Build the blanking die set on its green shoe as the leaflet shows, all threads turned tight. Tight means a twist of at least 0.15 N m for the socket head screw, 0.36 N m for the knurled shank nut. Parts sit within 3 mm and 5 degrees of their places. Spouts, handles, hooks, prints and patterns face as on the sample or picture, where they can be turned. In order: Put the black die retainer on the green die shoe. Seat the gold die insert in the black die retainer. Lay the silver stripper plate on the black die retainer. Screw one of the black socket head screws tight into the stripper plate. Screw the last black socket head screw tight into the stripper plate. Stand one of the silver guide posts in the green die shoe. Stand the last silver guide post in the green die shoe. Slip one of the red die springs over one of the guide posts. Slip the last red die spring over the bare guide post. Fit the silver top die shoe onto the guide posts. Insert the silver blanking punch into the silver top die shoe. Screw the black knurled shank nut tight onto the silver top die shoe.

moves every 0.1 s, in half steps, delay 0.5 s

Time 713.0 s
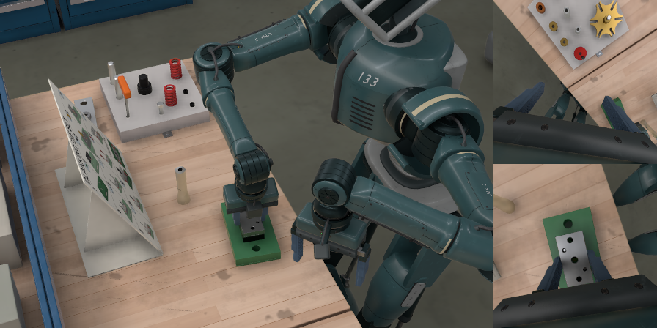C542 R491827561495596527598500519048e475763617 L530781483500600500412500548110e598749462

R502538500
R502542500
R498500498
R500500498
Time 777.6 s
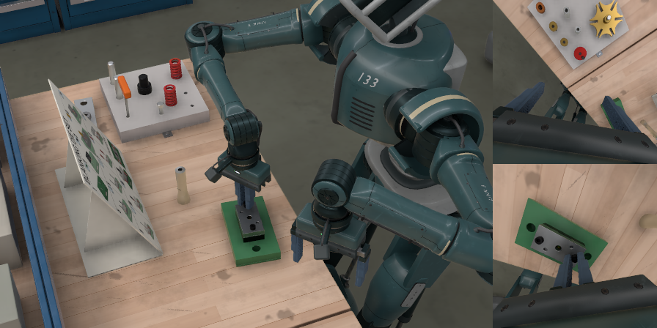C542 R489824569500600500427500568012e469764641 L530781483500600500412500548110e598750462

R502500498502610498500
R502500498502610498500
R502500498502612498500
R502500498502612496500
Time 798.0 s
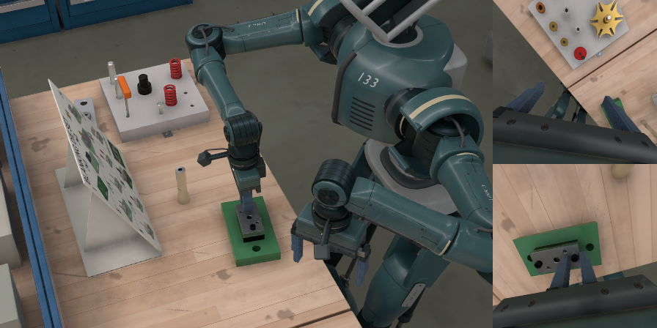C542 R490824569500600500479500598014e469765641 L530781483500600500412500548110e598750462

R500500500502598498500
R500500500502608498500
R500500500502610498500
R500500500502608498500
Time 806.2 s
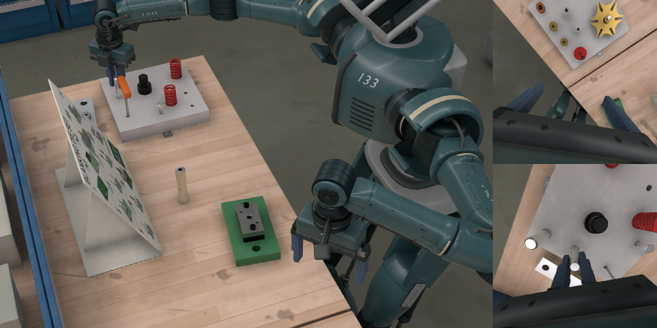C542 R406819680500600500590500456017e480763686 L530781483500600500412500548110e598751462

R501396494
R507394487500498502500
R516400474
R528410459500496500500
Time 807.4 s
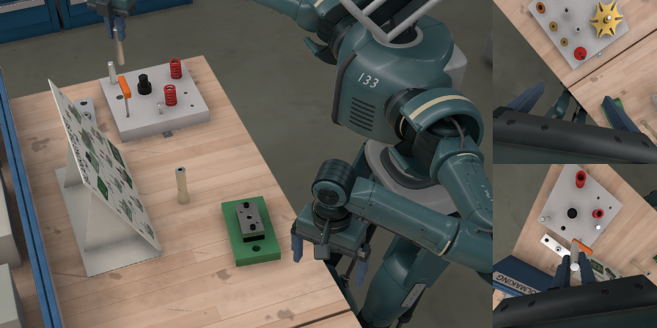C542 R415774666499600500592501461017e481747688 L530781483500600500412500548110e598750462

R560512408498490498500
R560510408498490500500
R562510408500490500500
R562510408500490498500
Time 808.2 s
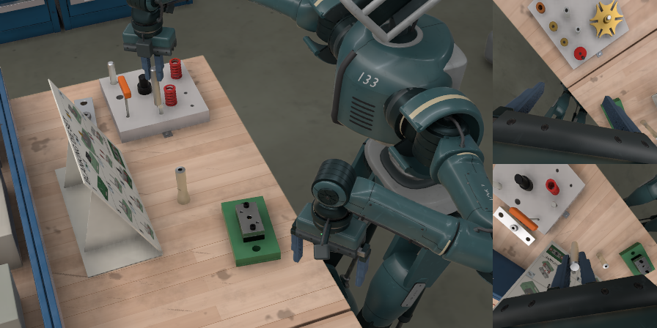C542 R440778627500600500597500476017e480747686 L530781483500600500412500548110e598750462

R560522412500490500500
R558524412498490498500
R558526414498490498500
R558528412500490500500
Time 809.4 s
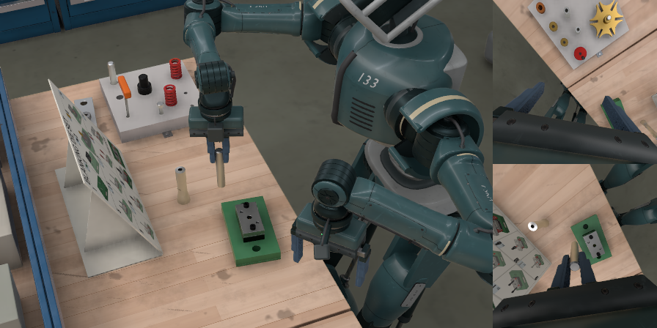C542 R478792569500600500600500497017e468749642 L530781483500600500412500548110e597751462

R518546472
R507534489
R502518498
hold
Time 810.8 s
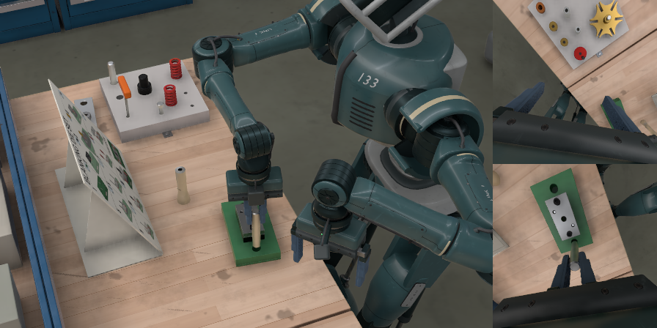C542 R495810544500600500600500507017e475757616 L530781483500600500412500548110e598751462

R500510500
R500510500
R500510500
R500516500
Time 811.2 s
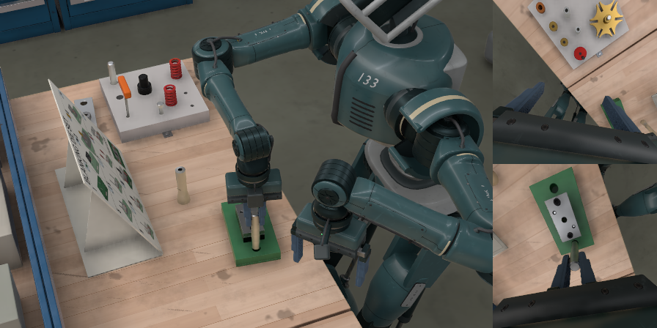C542 R495813544500600500600500507017e474758616 L530781483500600500412500548110e598751462

R500520500
R500524500
R500526500
R500528500
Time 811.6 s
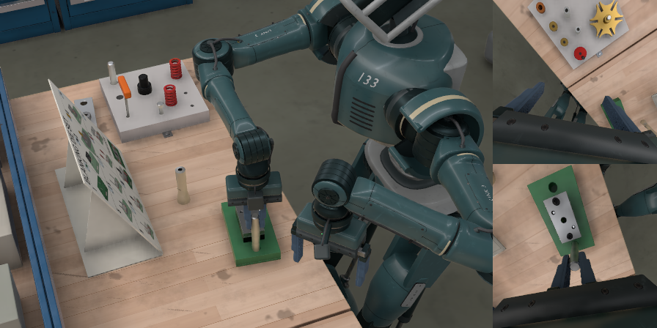C542 R495814544500600500600500507017e474759616 L530781483500600500412500548110e598751462

R500532500
R500536500
R500538500
R500540500
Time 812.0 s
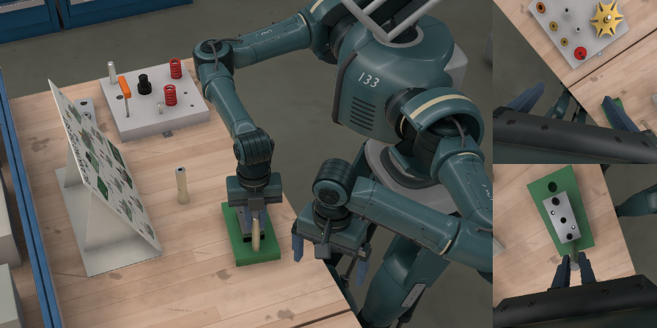C542 R495815544500600500600500507017e475759616 L530781483500600500412500548110e598750462

R500542500
R500542500
R500542500
R500542500
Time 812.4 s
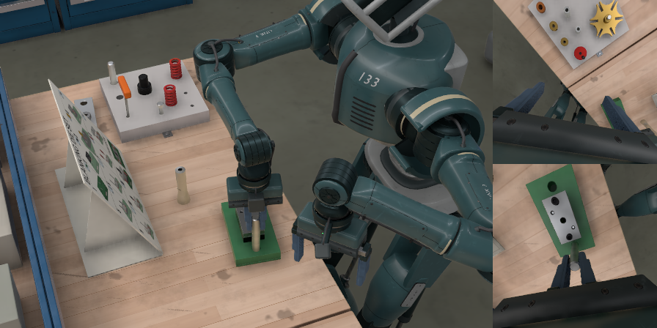C542 R495816544499600500600501507017e475760616 L530781483500600500412500548110e598751462

R500542500
R500546500
R500550500
R498502498
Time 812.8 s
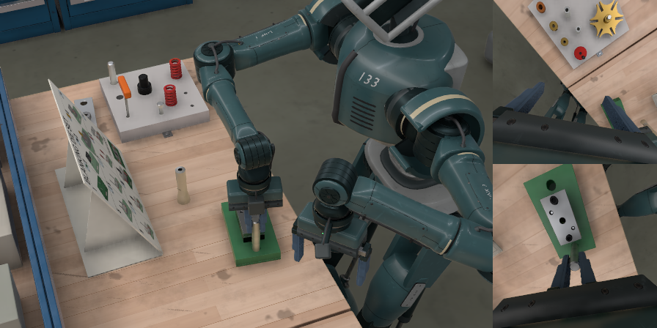C542 R495818544499600500600501507017e475761616 L530781483500600500412500548110e598751462

hold
hold
hold
hold
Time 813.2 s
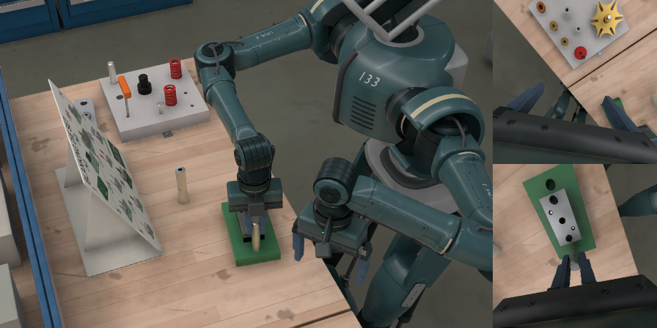C542 R495819544499600500600501507017e475761615 L530781483500600500412500548110e598750462

hold
R500500500500500500500
hold
hold
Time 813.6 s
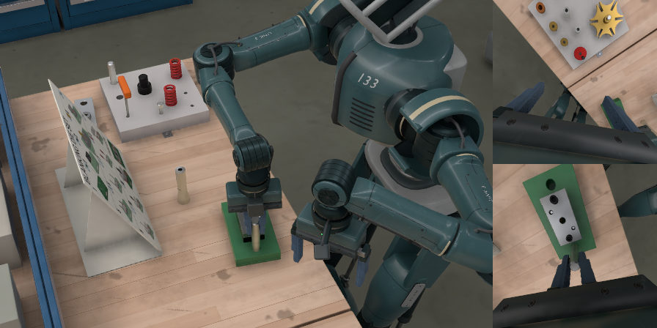C542 R495818544500600501600500507017e475761615 L530781483500600500412500548110e597751462

hold
R500500500500500500513
hold
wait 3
R500492500
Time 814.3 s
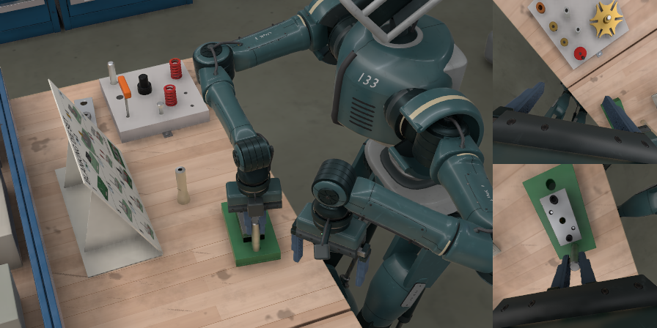C542 R495819544500600501600500507017e475761615 L530781483500600500412500548110e597751462

R500476502498500500500
R498458504
R495442509500500500500
R482440528502496502500
R463450558502492502500
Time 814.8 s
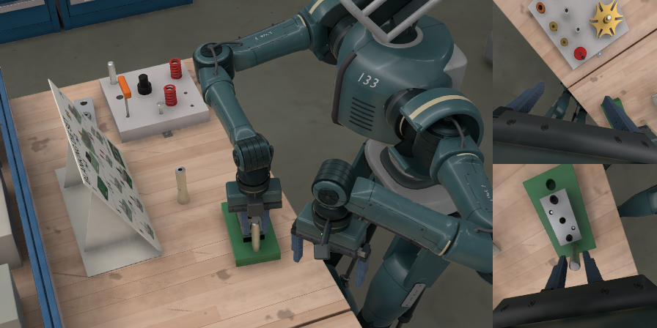C542 R495818544500600501600500507030e475761615 L530781483500600500412500548110e598751462

R447470581504490502500
R442486592504490502500
R440494594504490504500
R440496594504488504500
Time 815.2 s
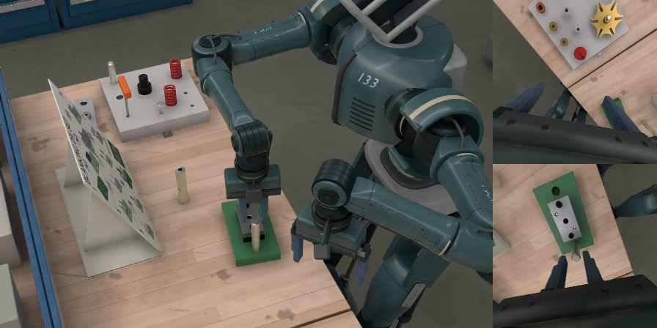C542 R494808545500600500600500508030e474757617 L530781483500600500412500548110e598751462

R440496594506488503500
R440496594506488503500
R440496594504490504500
R442496594504490502500
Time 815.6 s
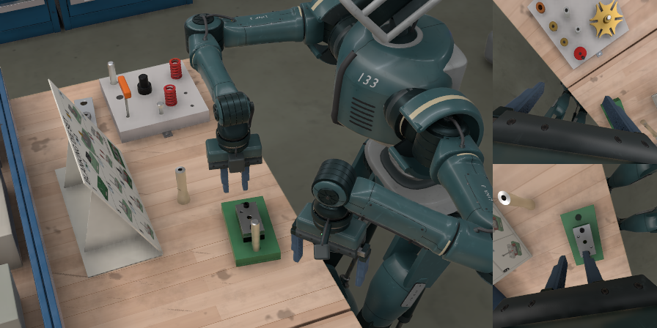C542 R483802563498600502599502515030e469753632 L530781483500600500412500548110e598751462

R442496594506488501500
R440496592506488503500
R440496592506490503500
R440496594506490503500
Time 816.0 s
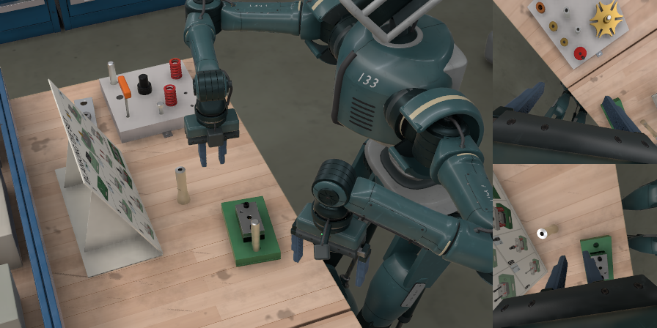C542 R470801583495600505597504524030e469752652 L530781483500600500412500548110e598751462

R440496594504488502500
R440496594504488502500
R440496594506488503500
R440496594506488503500
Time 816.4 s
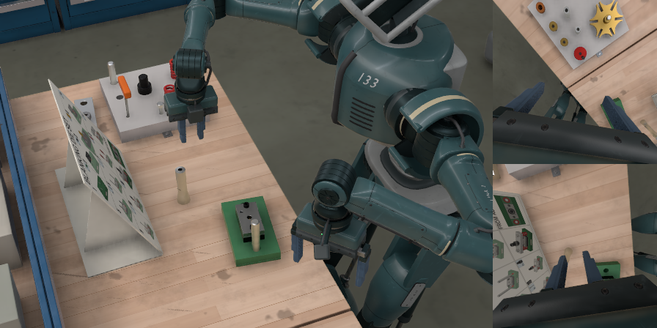C542 R458800604493599508595504532030e472752671 L530781483500600500412500548110e598751462

R440496594506490503500
R440496592506490501500e527492536
R440496592506488501500
R440494594506488503500
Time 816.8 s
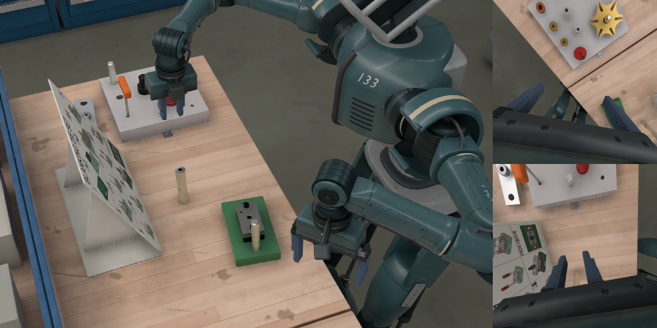C542 R445799624491599510592504540030e479752685 L530781483500600500412500548110e598751462

R440496594506488503500
R440496594506488501500
R440496594506490501500
R440498594506490501500
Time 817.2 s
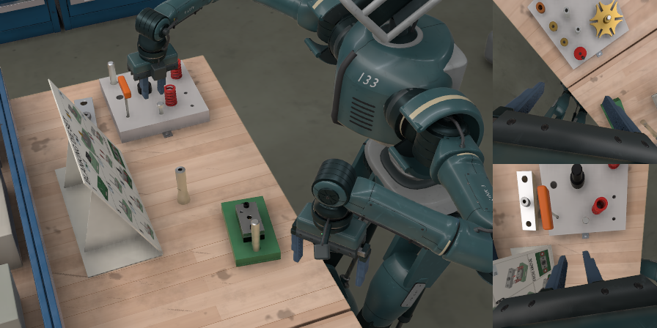C542 R433798645489598514588504547030e485752694 L530781483500600500412500548110e598750462

R440504592506488503500
R440510590506488503500
R445520583506490501500
R454532570504492502500
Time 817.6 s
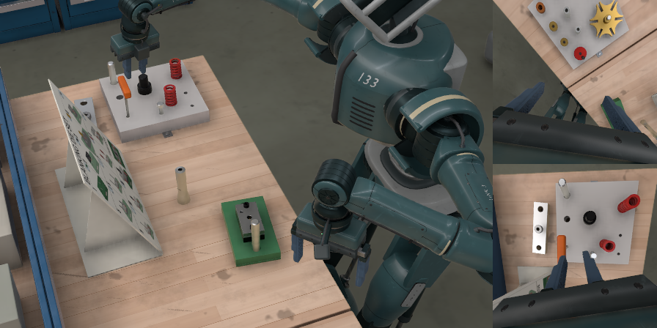C542 R420797665486598516584503555030e489751698 L530781483500600500412500548110e598750462

R468538547504494502500
R482536524502496502500
R491524507
R496510500
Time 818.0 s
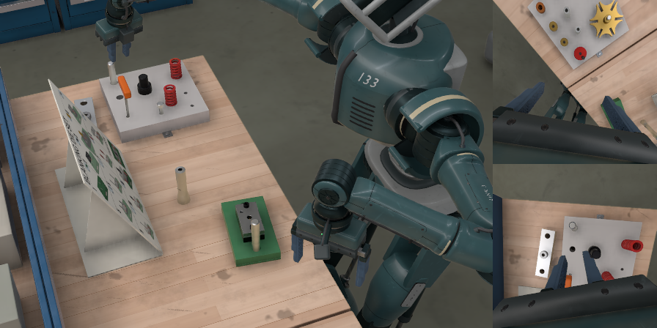C542 R408799685484597519579501561030e488752698 L530781483500600500412500548110e598750462

R500502498
hold
hold
R500504500
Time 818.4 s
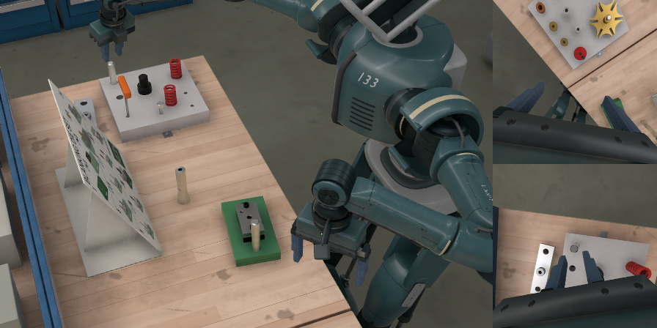C542 R402807695482596520577500564030e485755695 L530781483500600500412500548110e598750462

R498516502502500500500
R496530504
R495540507
R493542511
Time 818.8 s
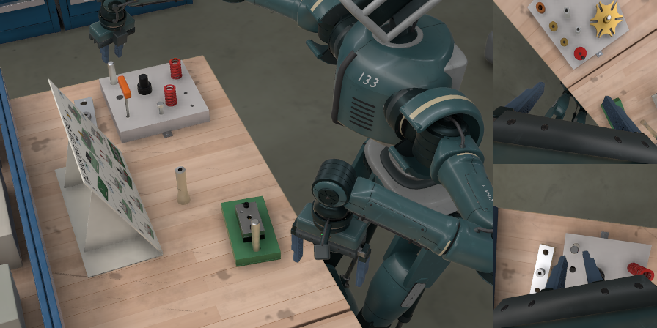C542 R402807694482596520577501564030e485755695 L530781483500600500412500548110e598750462

R493540509
R495532507
R496518502
hold
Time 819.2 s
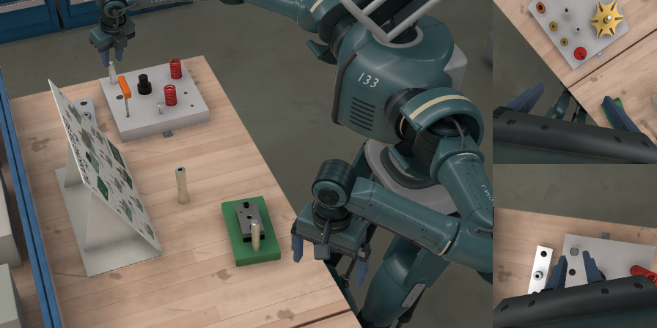C542 R401811695482596521577500564030e485756694 L530781483500600500412500548110e598750462

hold
R500500502500500500470
R500500502
hold
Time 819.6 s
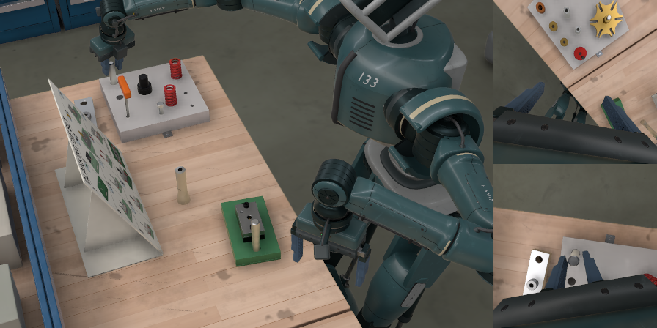C542 R400819697482596521577500564030e484759692 L530781483500600500412500548110e598750462

hold
hold
hold
R500484500
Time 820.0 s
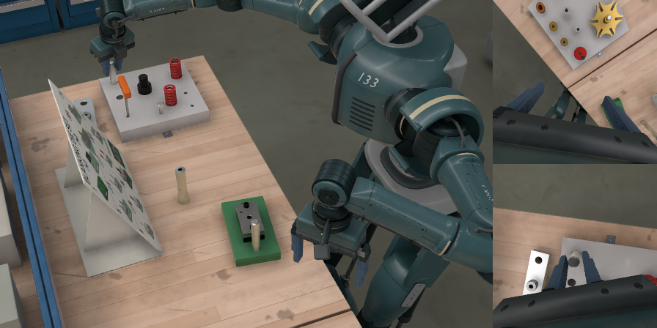C542 R400819697482596521577500564023e484759692 L530781483500600500412500548110e598750462

R500466500
R500446500
R504432496
R515424487
R530420473500502500500e520468522
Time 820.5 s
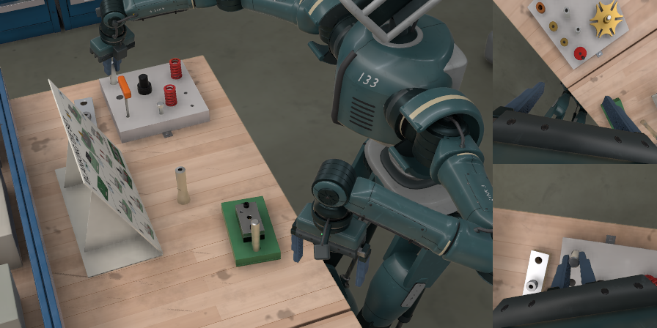C542 R400818697482596521577500564017e484759692 L530781483500600500412500548110e598750462

R548426459500504500500e527472532
R563438446500506500500e531478533
R572456435500506500500e527492530
R576472427500506498500e522498522
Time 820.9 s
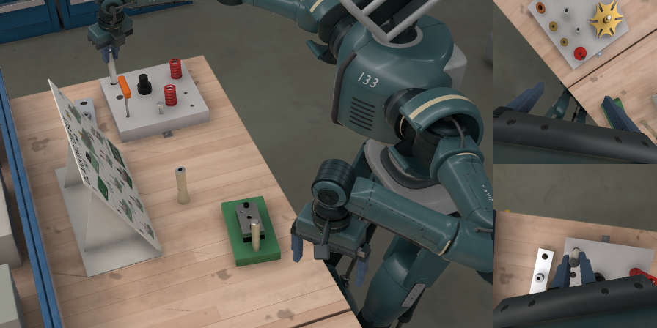C542 R400807696482596521577500564017e484756693 L530781483500600500412500548110e598750462

R575486423500506498500e515498515
R575500421500508500500e511502511
R575508421498508500500e507502505
R575512421498506498500
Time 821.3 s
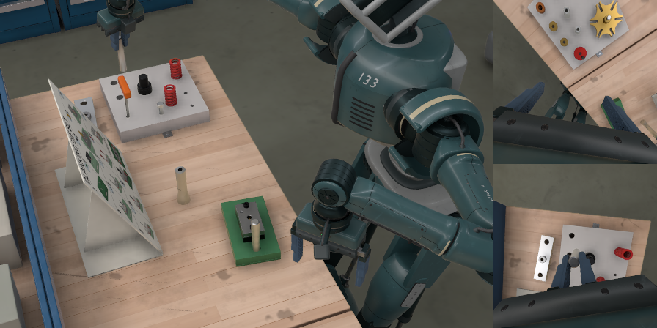C542 R411793687482596522579500562017e490750700 L530781483500600500412500548110e597751462

R575514419500506498500
R573512417500506498500
R573512417498506498500
R573514417498508498500
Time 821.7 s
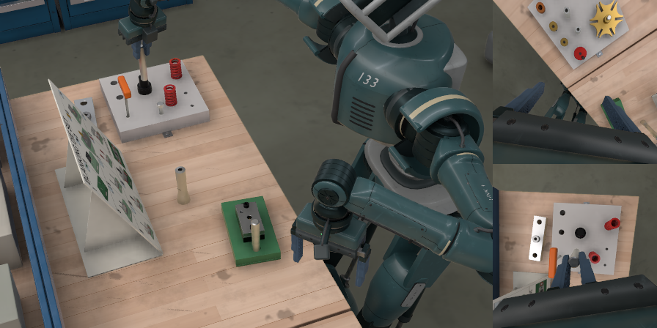C542 R427790670483596523582500558017e494750704 L530781483500600500412500548110e598750462

R571514415500508498500
R566512412500506498500e460490454
R564512410500506500500
R562512410498506500500e456486436
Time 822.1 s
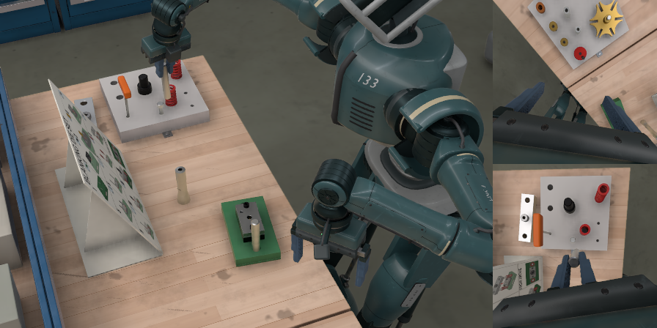C542 R443793653485596524584500554017e493750702 L530781483500600500412500548110e597751462

R560512410498506498500e457480426
R556510410500508498500e458470415
R556510408500508500500e461468403
R554512407500506500500e465482401
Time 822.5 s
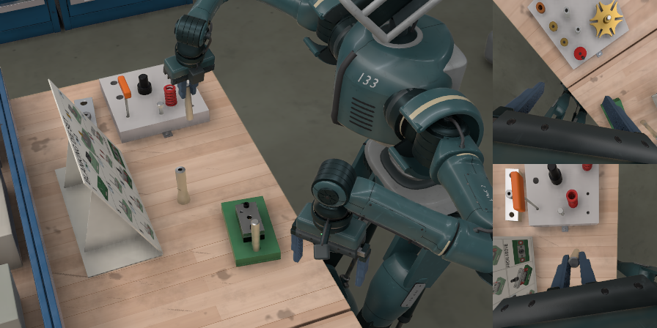C542 R457796635486596524587500550017e486750695 L530781483500600500412500548110e597751462

R552512407500506500500e470496396
R548512405498506500500e478502396
R545512403498506500500e488502389
R546516405500506500500
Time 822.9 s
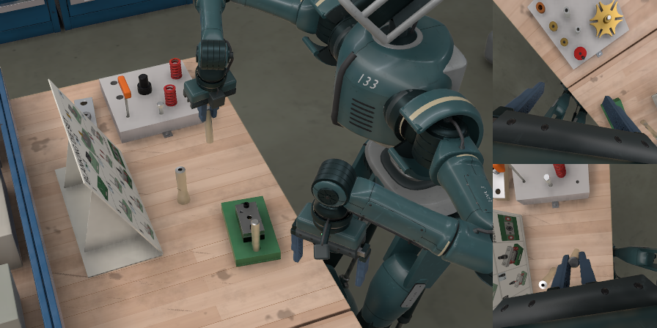C542 R470798615488596525589499545017e476745679 L530781483500600500412500548110e597751462

R541524418500506500500
R532532437 L500500500
R519534462498502500500
R508530483
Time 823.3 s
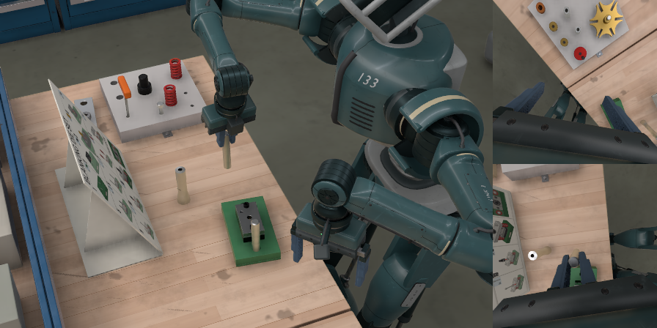C542 R480801595488596525591500541017e470743656 L530781483500600500412500548110e597751462

R501518494
hold
R500498500
hold
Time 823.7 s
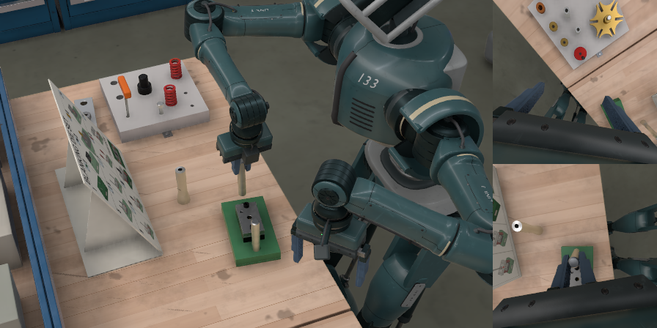C542 R488807579489596526592500538017e469746636 L530781483500600500412500548110e597751462

hold
hold
R498502500
R498506500
R498508502
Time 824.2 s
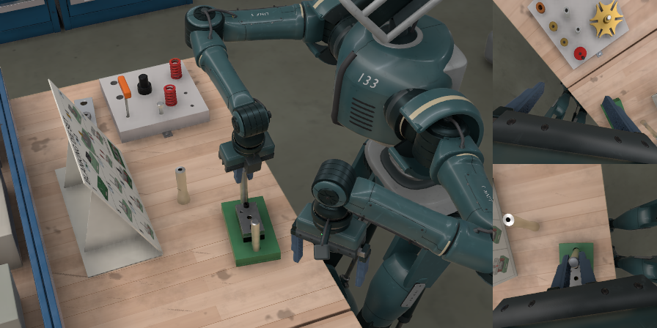C542 R489811577489596525593500538017e470748633 L530781483500600500412500548110e597751462

R498510500
R500510500
R500510500
R500510500
R500510500
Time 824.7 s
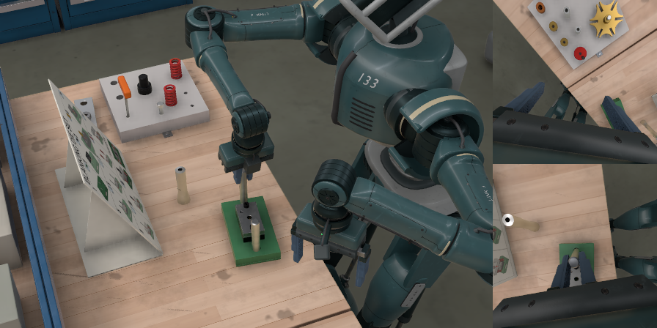C542 R488811577489596525593500538017e469749633 L530781483500600500412500548110e598751462

R502512502
R500518502
R500522502500500498500
R500524502
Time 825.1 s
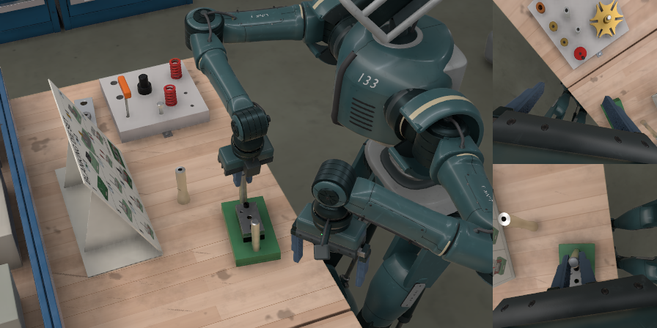C542 R488814577489596525593500538017e469750633 L530781483500600500412500548110e597751462

R500528502
R500530502
R500534502
R500538502
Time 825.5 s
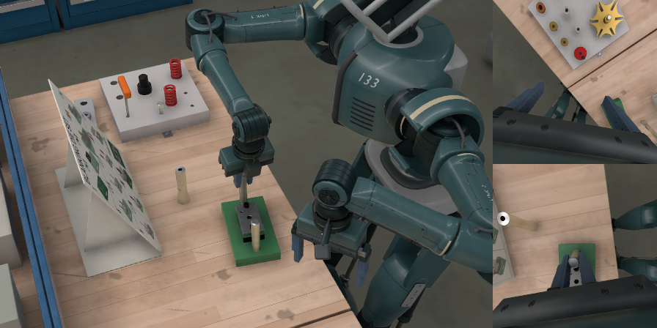C542 R488814577489596526593501538017e469750633 L530781483500600500412500548110e598751462

R500540502
R500540504
R500542504
R500542504
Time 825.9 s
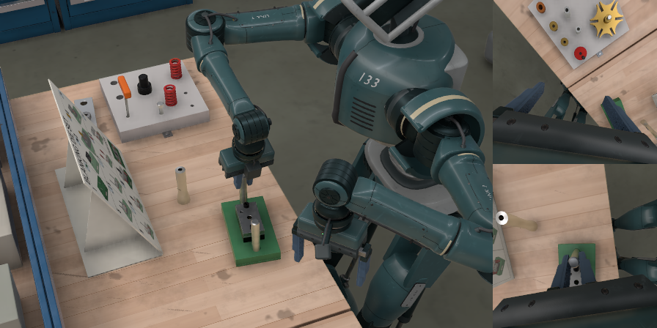C542 R488815577488596526593501538017e470751632 L530781483500600500412500548110e598751462

R500542502
R500542502
R500546502
R498502498500500498500
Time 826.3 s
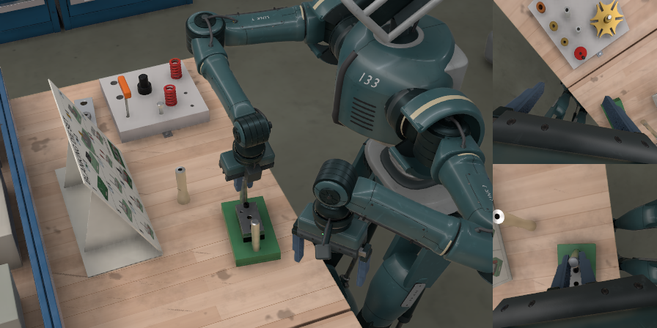C542 R488818577488596526593501538017e470752632 L530781483500600500412500548110e598751462

R498502500
R496502498500500500500
hold
hold
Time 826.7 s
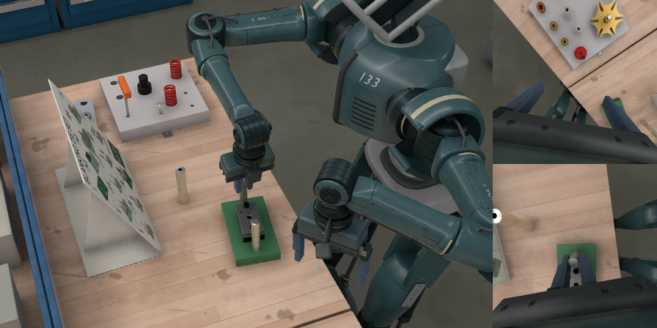C542 R488818577488596526593501538017e470753632 L530781483500600500412500548110e598751462

hold
R500500500500500500500
hold
hold
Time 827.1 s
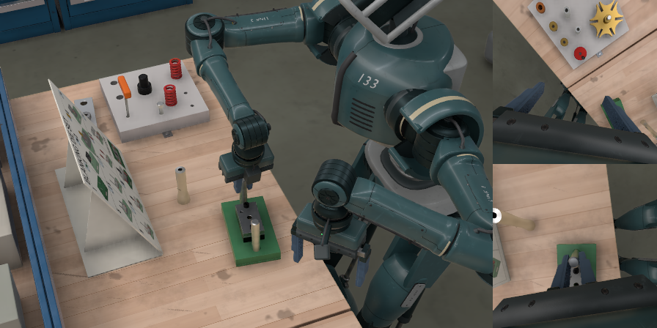C542 R488818577489596526592500538017e470753632 L530781483500600500412500548110e597751462

hold
R498500500500500500513
hold
R500500500
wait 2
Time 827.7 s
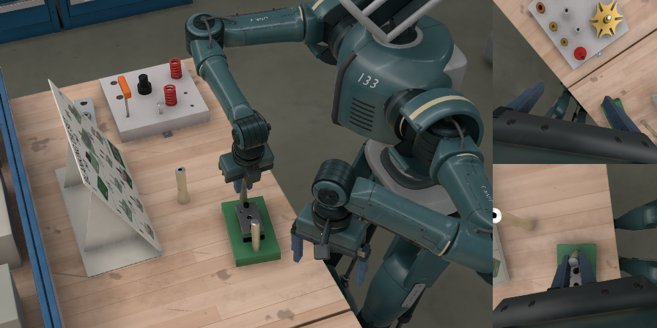C542 R488818577489596527592500538017e470753632 L530781483500600500412500548110e597751462

R500490498
R498476498500500502500
R498458502
R497444506500500500514
R485446530498502498500
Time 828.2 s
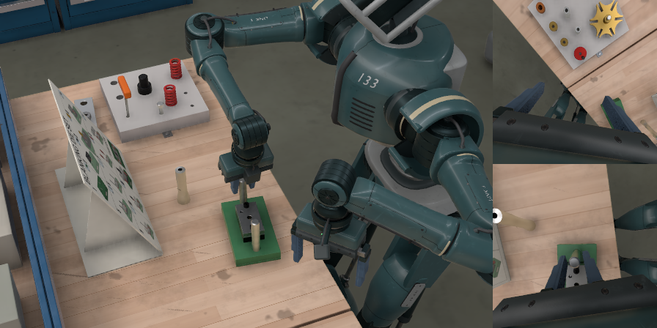C542 R488818577489596527592500538030e470752632 L530781483500600500412500548110e597751462

R471456557496502498500
R461474578494502499500
R456490586492502499500
R454500591492504497500
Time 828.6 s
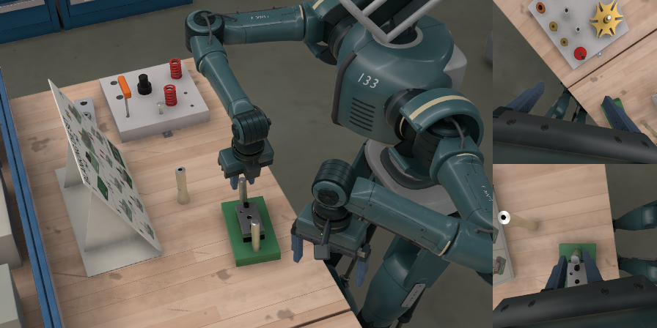C542 R488813577488596526592501538030e470750632 L530781483500600500412500548110e597751462

R454504591494504497500
R454504591494502497500
R454504589494502499500
R454502589494504499500
